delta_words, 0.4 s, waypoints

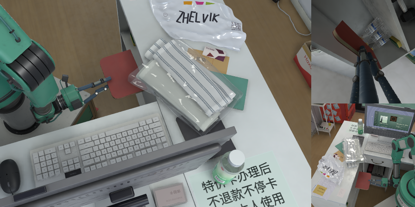R -173 1297 702, 88 -1 48, 1 100 0, 19. Camera 1969, 2 91 42, 100 -2 0

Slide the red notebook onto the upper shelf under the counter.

R right 80 down 136 near 10 cw 6 tipleft 1 close 19
